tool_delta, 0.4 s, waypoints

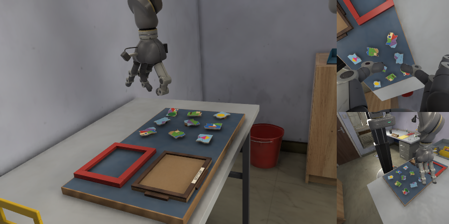R -72 258 902, -1 100 4, -58 -4 81, 40, tips 0 -34 158, 30 124 157, 0 29 160, -30 124 157. Base. Camera 1182, -3 35 94, 100 9 0

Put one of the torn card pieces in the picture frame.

R549501539499501502499t500501500i500500499m500501501r500500499 B500500500
